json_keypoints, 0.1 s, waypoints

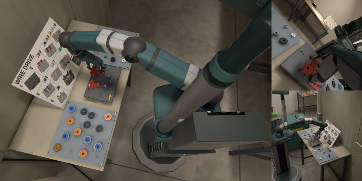R 295 502 975, -14 4 -99, -24 -97 0, 43, tips 15 6 124, 15 85 125, 6 44 66. Base. Camera -196 330 1827, 39 -5 -92, -2 -100 5
{"arm": {"points": [311.1, 497.1, 1093.7, 302.3, 532.2, 975.0, 287.3, 471.0, 974.7], "thumb": [15.4, 6.4, 124.1], "index": [15.3, 85.1, 124.9], "middle": [6.2, 43.6, 66.0]}, "base": [0.0, 0.0, 0.000]}

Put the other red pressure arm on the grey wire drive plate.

{"arm": {"points": [311.5, 497.7, 1090.9, 301.1, 526.2, 972.2, 289.1, 478.3, 972.0], "thumb": [15.6, 12.7, 124.1], "index": [15.5, 78.8, 124.8], "middle": [6.2, 43.6, 65.9]}, "base": [-0.3, 0.0, 0.000]}
